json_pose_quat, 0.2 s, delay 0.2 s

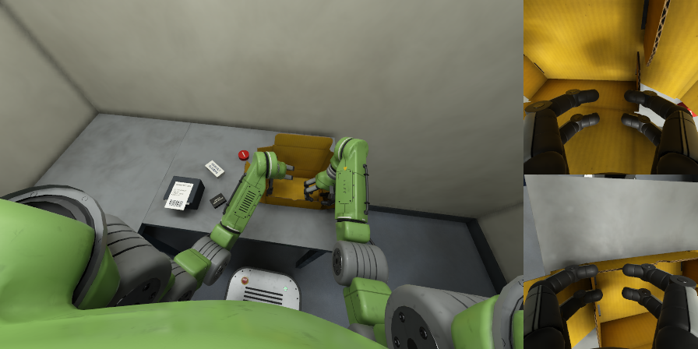R 442 -143 67, -20 18 -96, 2 98 18, 30, tips 19 -23 130, 18 23 130, -18 23 131, -18 -19 128. L 537 17 75, 50 -17 -85, 9 98 -15, 31, tips 18 24 132, 18 -23 130, -18 -23 130, -18 23 131. Base. Head 10 58. Camera 93 12 748, 53 9 -85, 17 -98 0
{"right": {"position": [0.442, -0.143, 0.067], "rotation": [0.100, 0.001, -0.991, -0.089], "gripper": 0.030, "thumb": [0.019, -0.023, 0.130], "index": [0.018, 0.023, 0.130], "middle": [-0.018, 0.023, 0.131], "ring": [-0.018, -0.019, 0.128]}, "left": {"position": [0.537, 0.017, 0.075], "rotation": [0.261, 0.025, 0.961, -0.084], "gripper": 0.031, "thumb": [0.018, 0.024, 0.132], "index": [0.018, -0.023, 0.130], "middle": [-0.018, -0.023, 0.130], "ring": [-0.018, 0.023, 0.131]}, "base": [0.000, 0.000, 0.000], "head": [0.176, 1.011]}

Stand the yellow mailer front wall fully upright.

{"right": {"position": [0.444, -0.143, 0.058], "rotation": [0.107, 0.006, -0.990, -0.094], "thumb": [0.018, -0.023, 0.131], "index": [0.018, 0.023, 0.131], "ring": [-0.018, -0.033, 0.137]}, "left": {"position": [0.528, 0.023, 0.057], "rotation": [0.099, -0.009, 0.988, -0.122], "gripper": 0.034, "thumb": [0.019, 0.026, 0.134], "ring": [-0.018, 0.024, 0.131]}, "head": [0.174, 1.010]}
